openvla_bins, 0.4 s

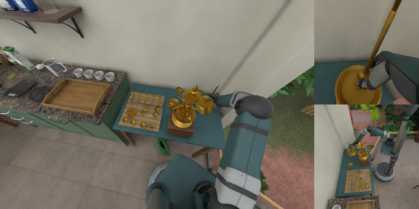R 469 -51 942, -22 21 95, 78 -55 30, 24, tips 16 20 125, 15 72 125, 7 45 63. Base. Head 40 56. Camera 895, 0 -56 -83

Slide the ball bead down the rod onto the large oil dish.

127 130 131 128 128 128 24 128 128 128 128 128 128 128 128 128 128 128 128 128 128
